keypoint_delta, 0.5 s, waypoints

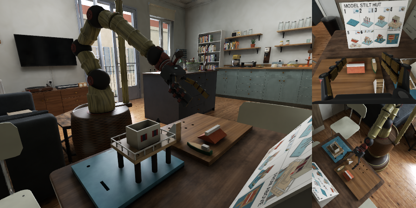R 151 128 571, 55 59 -60, -74 -1 -68, 116. Camera 1062, -1 25 97, 100 3 0

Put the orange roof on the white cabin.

R544574527503497500503498500
